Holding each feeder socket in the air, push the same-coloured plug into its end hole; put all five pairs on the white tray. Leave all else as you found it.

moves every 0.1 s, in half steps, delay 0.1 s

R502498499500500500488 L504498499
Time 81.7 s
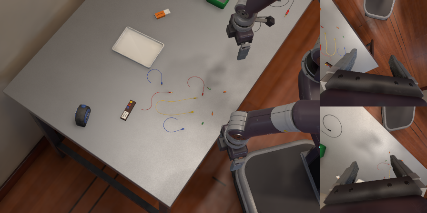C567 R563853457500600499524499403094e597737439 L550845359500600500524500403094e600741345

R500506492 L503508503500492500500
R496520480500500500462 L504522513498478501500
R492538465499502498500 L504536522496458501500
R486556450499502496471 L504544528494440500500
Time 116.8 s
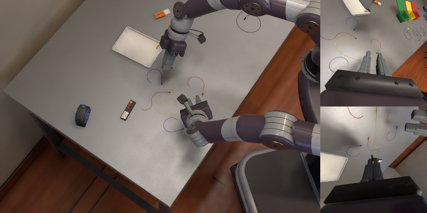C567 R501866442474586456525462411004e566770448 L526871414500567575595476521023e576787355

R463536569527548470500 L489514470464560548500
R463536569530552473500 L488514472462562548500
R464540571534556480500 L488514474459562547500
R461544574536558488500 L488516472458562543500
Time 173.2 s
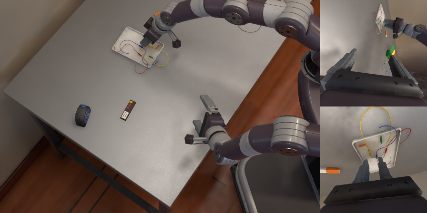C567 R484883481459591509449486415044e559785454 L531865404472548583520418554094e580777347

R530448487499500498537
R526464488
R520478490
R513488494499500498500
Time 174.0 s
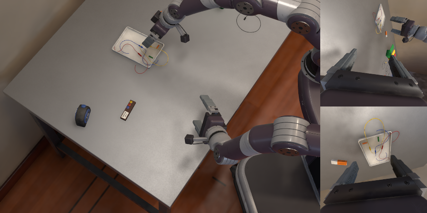C567 R490873479460591509449486415094e563775452 L531865404472548583520418554094e580777347

hold
hold
hold
hold
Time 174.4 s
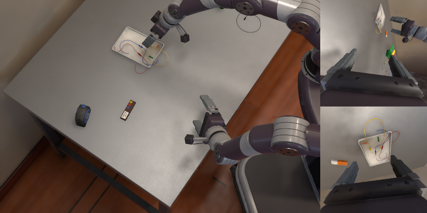C567 R490873479460591509449486415094e563775452 L531865404472548583520418554094e580777347

hold
hold
hold
hold
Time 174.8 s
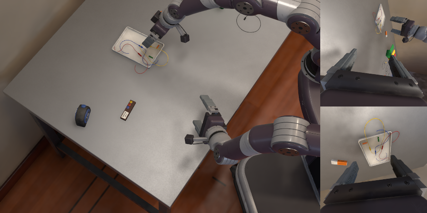C567 R490873479460591509449486415094e562775452 L531865404472548583520418554094e580777347

hold
hold
hold
hold
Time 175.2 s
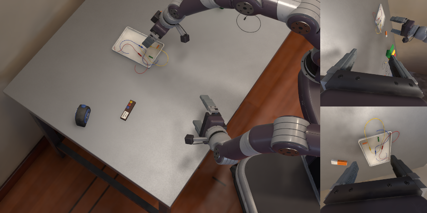C567 R490873479460591509449486415094e562775452 L531865404472548583520418554094e580777347

done
